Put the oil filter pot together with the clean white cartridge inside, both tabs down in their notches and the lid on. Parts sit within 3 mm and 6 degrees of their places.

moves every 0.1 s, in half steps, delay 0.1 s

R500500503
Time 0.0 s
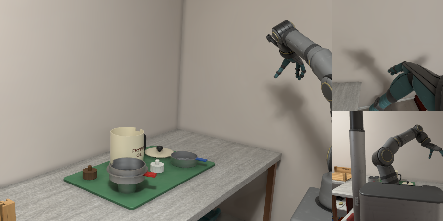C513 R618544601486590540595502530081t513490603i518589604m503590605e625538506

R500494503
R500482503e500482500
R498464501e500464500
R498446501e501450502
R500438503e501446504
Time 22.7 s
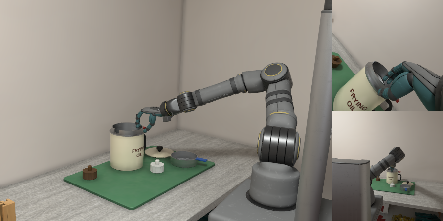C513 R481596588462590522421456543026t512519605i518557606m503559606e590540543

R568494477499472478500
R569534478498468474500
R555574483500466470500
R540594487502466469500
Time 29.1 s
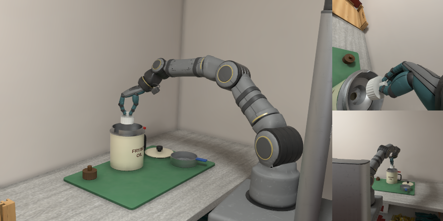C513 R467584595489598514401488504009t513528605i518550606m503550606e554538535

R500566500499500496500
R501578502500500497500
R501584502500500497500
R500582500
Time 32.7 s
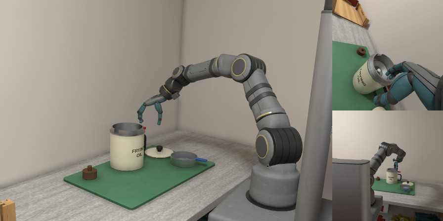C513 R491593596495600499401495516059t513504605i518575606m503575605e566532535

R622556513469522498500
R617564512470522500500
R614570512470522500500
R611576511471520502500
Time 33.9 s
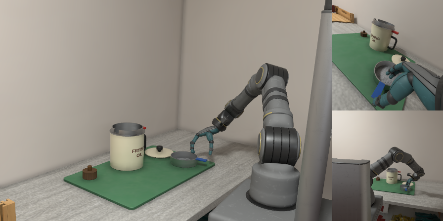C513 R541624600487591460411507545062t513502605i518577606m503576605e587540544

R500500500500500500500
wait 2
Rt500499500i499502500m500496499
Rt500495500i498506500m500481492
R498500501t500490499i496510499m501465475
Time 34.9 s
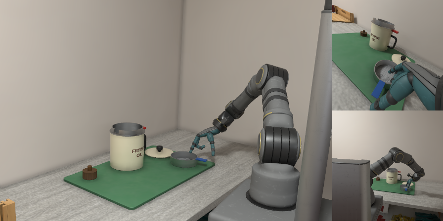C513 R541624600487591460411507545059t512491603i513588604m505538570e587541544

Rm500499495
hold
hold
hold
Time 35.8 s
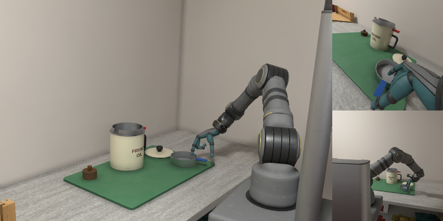C513 R541626599487591460411507545048t513498605i512580606m505536562e587540544

R499526498t500503500i500496500
R500520500t500501500i500500499
Rt500501500i500501500
Rt500506500i500494500m500500499
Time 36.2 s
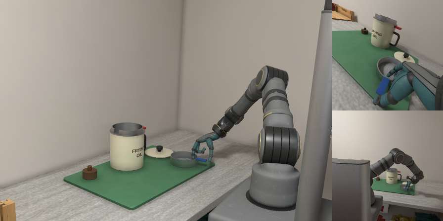C513 R541630598487590460411507545039t513504605i513574605m505536562e587542546

Rt500501500i500497500m500501500
Rt500503500i500496500
Rt500503500i500495500m500500501
hold
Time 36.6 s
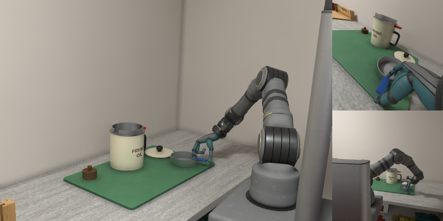C513 R541630599487591460411507545034t513507605i513571605m505537562e587543546

Rt500503500i500495500
Rt500504500i500495500
Rt500499500i500499500
Rt501506499i501494499m500500499
Rt501512498i501488498m500500497
Rt501517498i502484497
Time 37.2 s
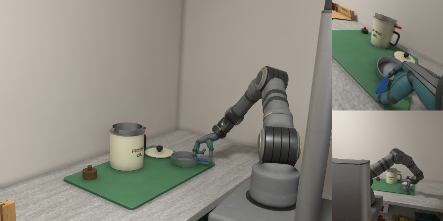C513 R541630599487591460411507545029t513510605i513565605m505537563e587543546

Rm500500497
Rt501518498i502483497m500500497
Rt501517497
Rm500500497
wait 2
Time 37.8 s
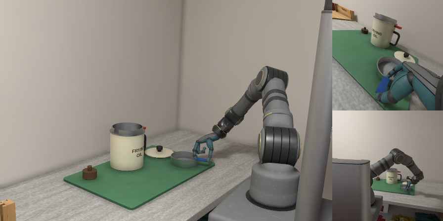C513 R541630599487591460411507545026t513512604i513564605m505537557e587543546

R499484498500504500500m500500498
R497464500500508500500
R494438499500516500500
R489422498499526498500i501482496m500501498
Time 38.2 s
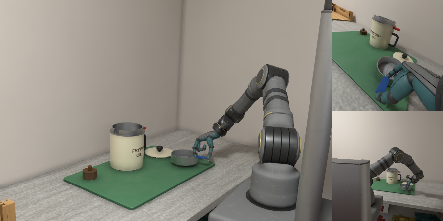C513 R541627599485591460413507548026t513512604i513565605m505537555e587541544

R479406496499536498500
R468398491498542501500
R459400489498546501500
R449406486500546500500
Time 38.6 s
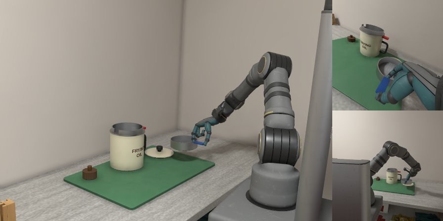C513 R537610598477590464425508566027t513512604i512565605m505538553e585530535

R441416485500548500500
R434424485500548500500
R430434483498548501500
R425442484497546500500
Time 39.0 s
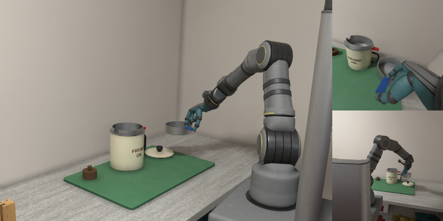C513 R526596595468590472447508585027t513512604i512565605m505538553e580521522

R421450482499546498500
R418458481500548500500
R414464479500548500500
R412468479498548501500
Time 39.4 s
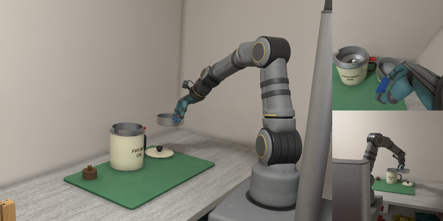C513 R512588592462591481473509596027t513512604i512565605m505538553e574517512

R410474480498548501500
R407478480501550502500
R404484479501550502500
R404488479500550500500
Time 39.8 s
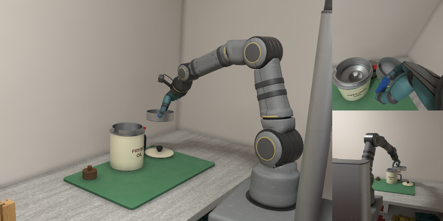C513 R496583589458590492502510599027t513512604i512565605m505538553e568517509

R402492479500550500500
R400496477501550502500
R395500477501548502500t500517497
R395504477501548502500
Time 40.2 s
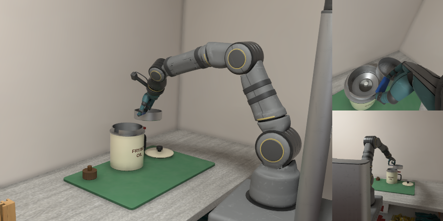C513 R479582585457590504531510595027t513512604i512565605m505538553e556521510

R395506477500544500500
R403510478500540500500
R421508482501530502500
R442506486501522502500
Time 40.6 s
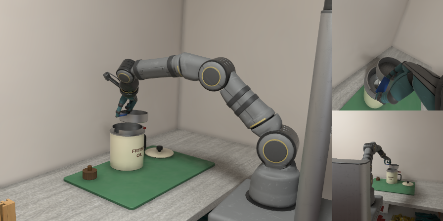C513 R461583582460591515554510583027t513512604i512565605m505538553e538534512

R467502492
hold
hold
hold
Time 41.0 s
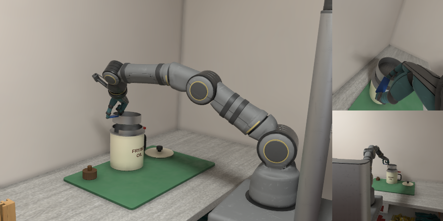C513 R455584580461590518560510579027t513512604i512565605m505538553e530544514

hold
Rt499516497
hold
hold
R501498502500502500500
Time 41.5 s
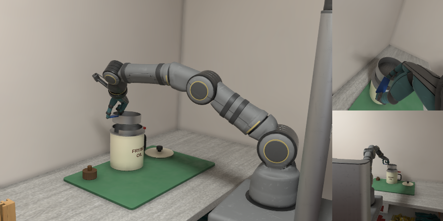C513 R455584580461590518560510579027t512512604i512564605m505538553e530544514

hold
hold
hold
hold
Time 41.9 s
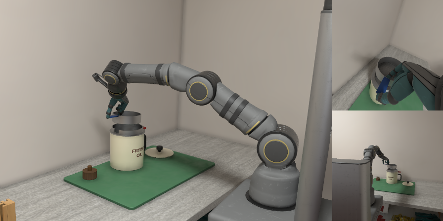C513 R455584580461590518561510579027t511512604i512564605m505538553e529544514

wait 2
R503498500
hold
Rt502517498
R501500502
hold
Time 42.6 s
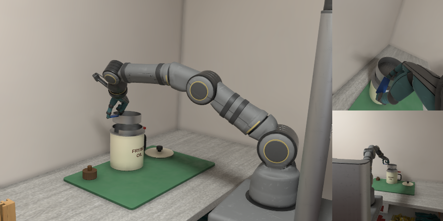C513 R455584580461590518561510579027t511512604i512564605m505538553e530544514

hold
R501502502506500505500
R501508502513502510500
R501512502515502514500
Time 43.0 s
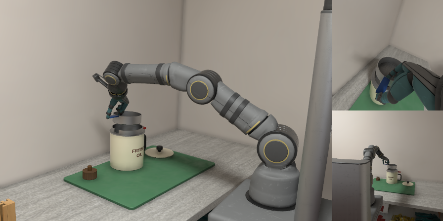C513 R455584580460589520561509579027t512512605i512564605m505538553e530544513

R502516499513502510500
R501518502
R503520500
R507518500500500497500
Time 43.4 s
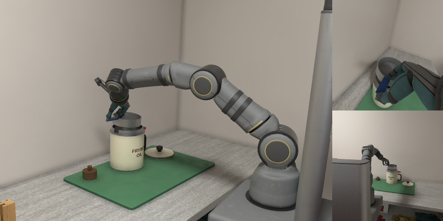C513 R455587581455585527561508579027t512512605i512564605m505538553e532540510

R510516497498500494500
R509516498496500491500
R504518499496500491500
R500520503496500491500
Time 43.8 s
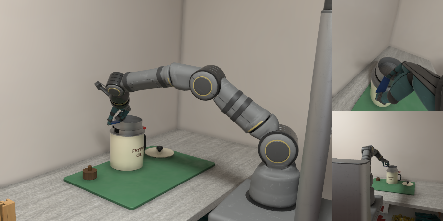C513 R456590580458587526561506579027t512512605i512564605m505538553e531540510

R497518502497500492500
R497512502
hold
hold
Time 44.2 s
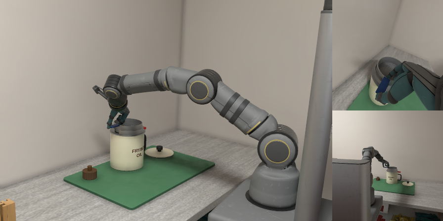C513 R456594580462589524561505579027t512512605i512564605m505538553e529543511

hold
hold
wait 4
R501504502499498496500
R501510502497496492500
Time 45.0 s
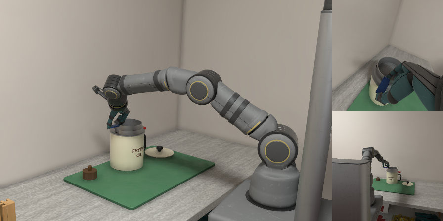C513 R456594580462589524561505579027t512512605i512564605m505538553e529543511

R500516503
R498516501
R500518500
R500518500
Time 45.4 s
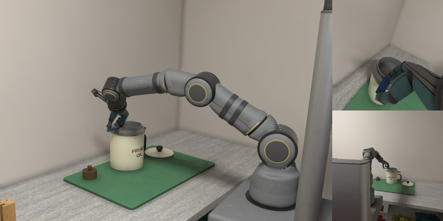C513 R456597580464591522560504580027t512512605i512564605m505538553e528545512

R501516502
R500514503
hold
hold
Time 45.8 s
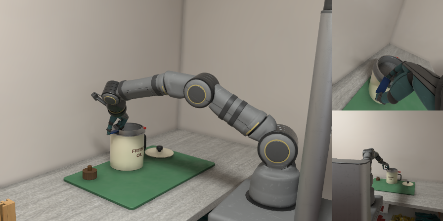C513 R456600580464591522560504580027t512512605i512564605m505538553e528546512

R500500500
hold
hold
hold
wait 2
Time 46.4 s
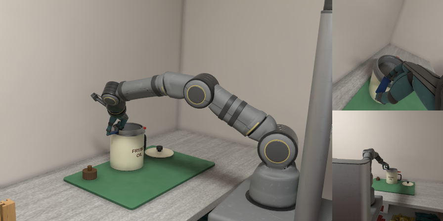C513 R455600580464591522560504580027t512512605i512564605m505538553e528546512

hold
R501496502t500509499i501491499
Rt501500500i500499500
R501494502t500499500i500501500
Rt500499500i500501500
R501494502t499498500i500502500
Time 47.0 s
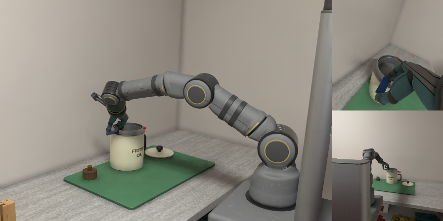C513 R455599580464591522560504580029t513510605i512566605m505538553e528546512

R501490502t500497500i500502500
R504478502t500495500i500507500m500499503
R508464507500498500500t501502500i501500500m500500505
R524454525500494500500m500500505
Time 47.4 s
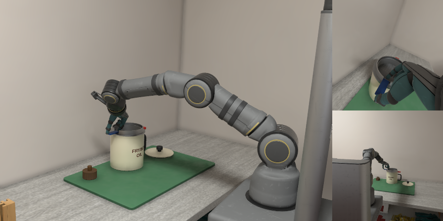C513 R456598581464591522560504580034t512507605i512569605m505537553e528546512

R542452546502488499500m500500505
R562456569503482498500t500502500m500500504
R574462582503478498500m500499504
R581476591505476496500t500501500
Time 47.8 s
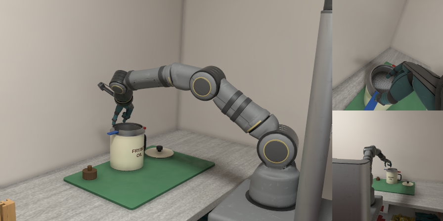C513 R461590587463591521555503583030t513510605i513568605m505537560e533540514

R585492593506476498500m500500501
R585510593506474498500
R584522592506474498500
R582538589506472498500
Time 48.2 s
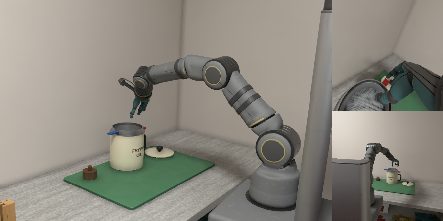C513 R476588603462591518542500591029t513511605i513568605m505537562e542533518

R578550587506472498500
R574564582504472499500
R568574574506474501500
R561586567506474501500
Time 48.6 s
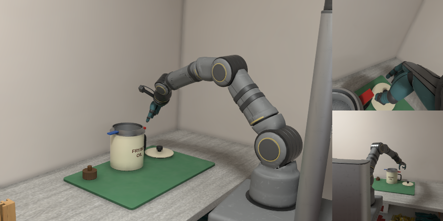C513 R489596618461591514526496597029t513511605i513568605m505537562e549533526

R552596556507476500500
R540596543504478499500
R527588530504482499500
R515570516503486500500
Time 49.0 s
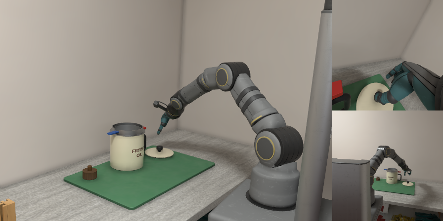C513 R499612628459591511511493599029t513511605i513568605m505537562e554539536

R506552508
R502534503501494502500
R501520502
hold
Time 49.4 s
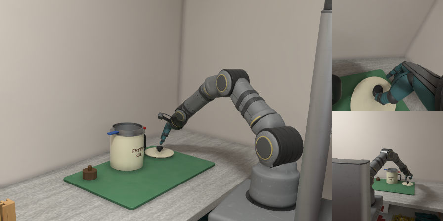C513 R501623631458590509504492600029t513511605i513568605m505537562e555544541

R500504500
hold
hold
hold
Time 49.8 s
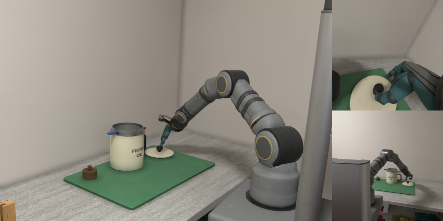C513 R501624631458590509504492600029t513511605i513568605m505537562e555545541

R493512500
R488526501t500503500i500497500
R488534501t500505500i500495500
R493532500i500495500
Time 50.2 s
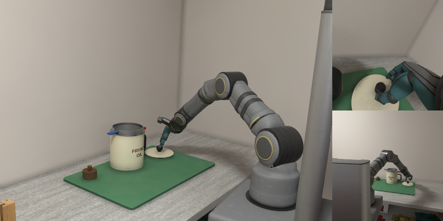C513 R500627631458590509504492600027t513512605i513566605m505537562e554546542

R497522500t500501500i500498500
R500510500t500507499i501493499m500500499
Rt500501500i500498500m500500501
Rt500506499i500493499m500500499
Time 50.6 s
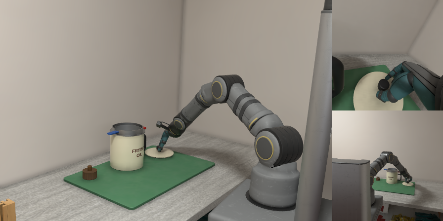C513 R499630631458590509504492600019t513517604i513560605m505537562e552549542

Rt500501500i499500500m500500501
Rt500504500i500496500
hold
Rt500504500i500496500
Rt500503500i500498500
Rt500509498i501492498m500500498
Rt501514496i502486496m500500497
Rt501515496i502485495
Rt501516496i502484495m500500497
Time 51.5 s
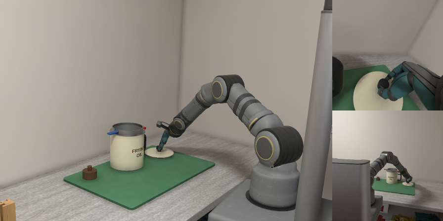C513 R499630631458590509504492600012t513522604i513556605m505537560e552549542

hold
Rm500500497
Ri503484495
hold
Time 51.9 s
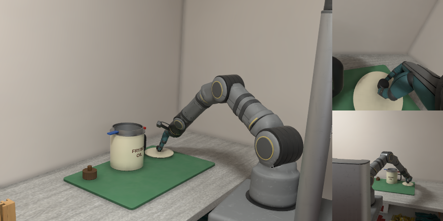C513 R499630631458590509504492600011t513522604i512556605m505537557e552549542

R500498500m500500498
R502484499
R503466498502502499500
R507440492500504500500m500500498
